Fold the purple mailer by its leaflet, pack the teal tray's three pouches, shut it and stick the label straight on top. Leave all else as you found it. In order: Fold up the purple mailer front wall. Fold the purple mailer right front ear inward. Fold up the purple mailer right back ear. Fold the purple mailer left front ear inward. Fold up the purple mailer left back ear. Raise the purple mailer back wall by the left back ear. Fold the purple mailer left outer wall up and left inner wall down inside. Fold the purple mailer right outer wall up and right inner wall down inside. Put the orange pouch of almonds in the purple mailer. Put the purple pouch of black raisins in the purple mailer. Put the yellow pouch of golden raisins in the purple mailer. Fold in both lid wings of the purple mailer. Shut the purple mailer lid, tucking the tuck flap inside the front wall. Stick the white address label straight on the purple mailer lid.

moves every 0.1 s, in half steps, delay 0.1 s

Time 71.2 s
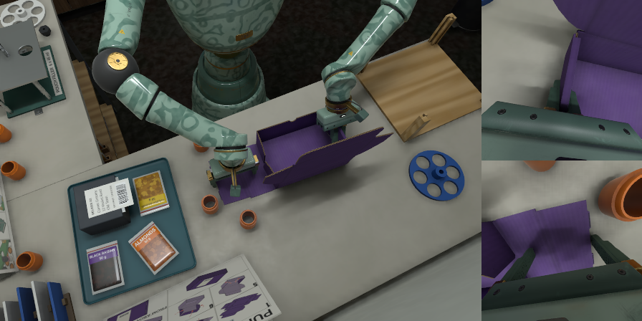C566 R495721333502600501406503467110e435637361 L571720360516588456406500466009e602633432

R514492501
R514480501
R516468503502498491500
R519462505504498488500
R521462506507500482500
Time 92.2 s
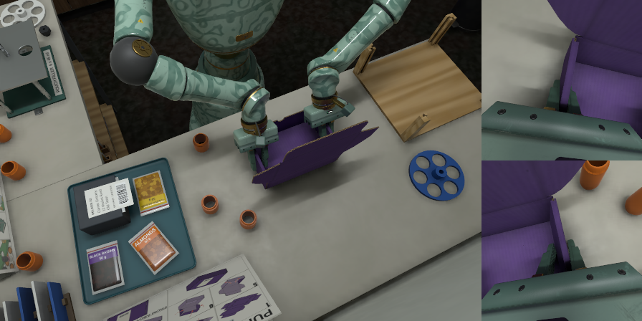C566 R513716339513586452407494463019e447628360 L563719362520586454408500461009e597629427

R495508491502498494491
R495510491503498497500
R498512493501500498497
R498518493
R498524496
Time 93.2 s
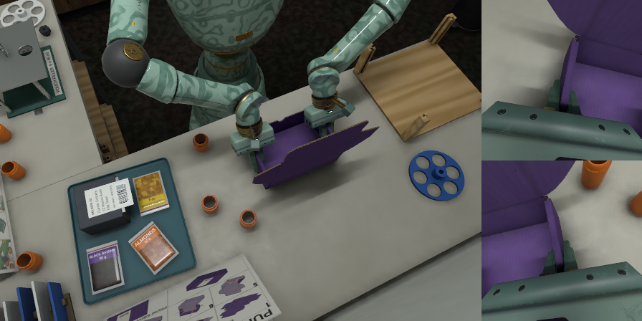C566 R513717338519586453408499461009e442630360 L563719362520586454408500461009e597630427

R494518495501502506500 L499518502
R494518495499504507500 L500516503
R492518494
R492520494501504506505
hold
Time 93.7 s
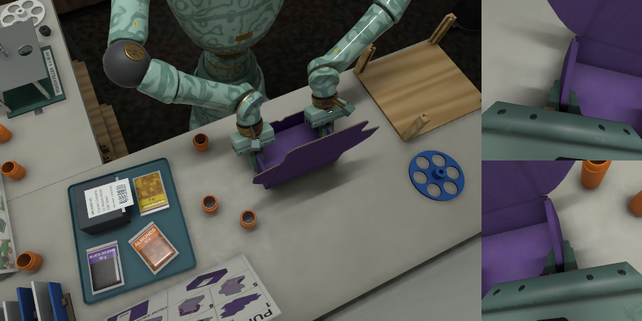C566 R513717338518586453408498461009e443630360 L563719362520586454408500461009e597630427

R495518493
R497516495
R498518493
R498520493
R496520492
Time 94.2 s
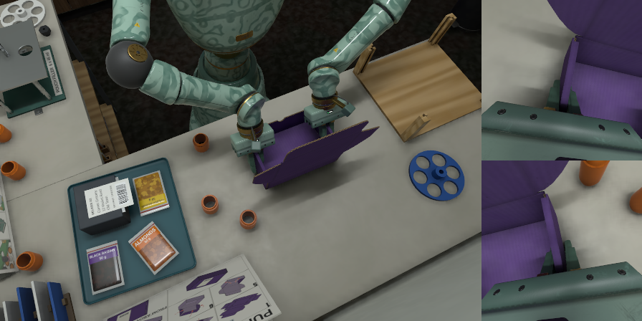C566 R512719338516587453407497462014e444631360 L563719362520586454408500461009e597630427

R496522492
R496524492
hold
hold
R496524492
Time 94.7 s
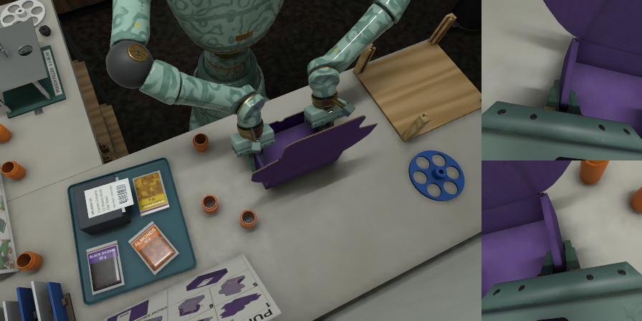C566 R512719339516587454407497462014e444631360 L563719362520586454408500461009e597630427

hold
R496526492
hold
hold
R498524490
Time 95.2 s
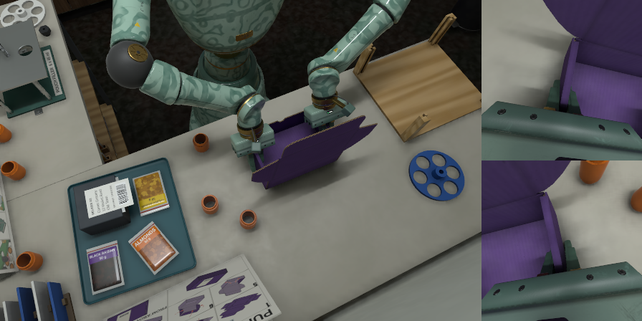C566 R512719339516588455407497462014e444631360 L563719362520586454408500461009e597630427

R499518492496500499500
R501510493495498496508
R502504491497498495500
R503498493497498495516
R504492495
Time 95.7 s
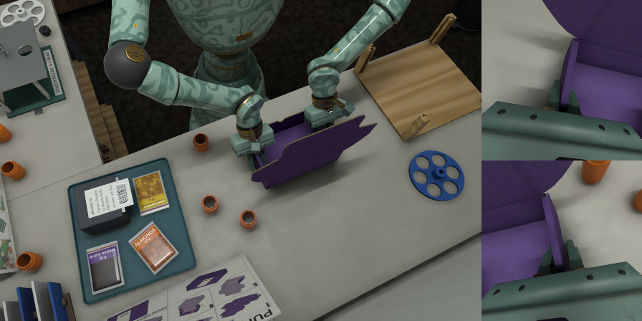C566 R512719339518587455408499461030e443631360 L563719362520586454408500461009e597629427

R506488499
hold
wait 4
R500500500
hold
hold
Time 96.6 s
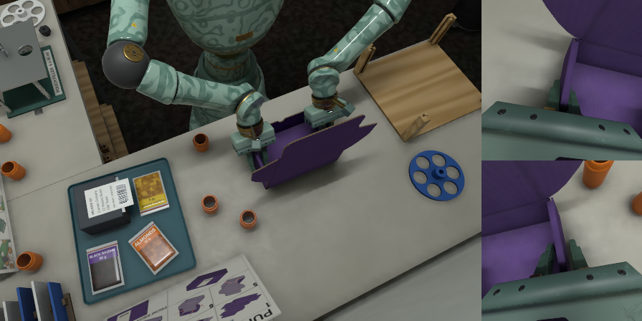C566 R513717339519587454408500461030e442630360 L563719362520586454408500461009e597629427

hold
R490454512509500502504e487456500 L500506503501500498521
R480408522516500505511 L499490504503500500524
R462390518521498509500 L494448513506498502500
R444404506524498512510 L491410526512498504507
R426438468517492508500 L501396537519500508500e521410528
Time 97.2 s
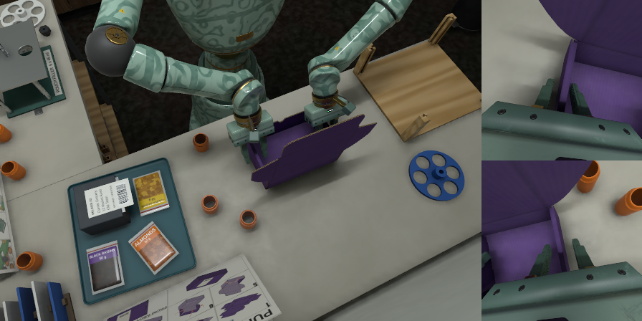C566 R509702341517591462408500460041e437618361 L563715363519588456408500460033e598626428

R413476432507486503509 L517402542525502510510e527418537
R406496413504484501500 L537410540528512507500
R404500409504484501510 L552418537526522503510
R407496412502484501500 L559422535523530500500
R406496413499484502510 L561426536523532500510
